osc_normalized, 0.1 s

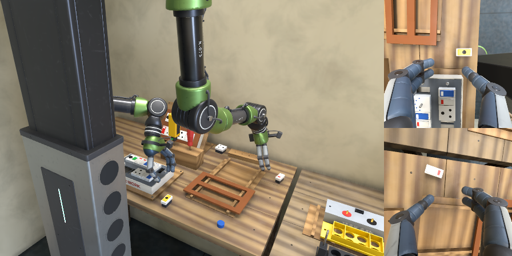R 480 -374 83, -13 -36 -93, -97 -16 19, 53, tips 0 -36 145, 12 34 146, -12 35 147. L 183 -75 97, 5 -34 -94, -99 8 -8, 53, tips 0 36 146, 12 -34 146, -12 -35 147. Base. Camera -527 -574 676, 80 44 -41, 49 -87 3

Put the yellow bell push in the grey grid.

[0.033, -0.077, -0.028, -0.015, -0.027, -0.051, 0.16, 0.000, 0.000, 0.000, 0.000, 0.000, 0.000, 0.000, 0.000, 0.000, -0.051, -0.050, -0.046, -0.016, -0.010, -0.029, 0.16, 0.000, 0.000, 0.000, 0.000, 0.000, 0.000, 0.000, 0.000, 0.000, 0.000, 0.000, 0.000]
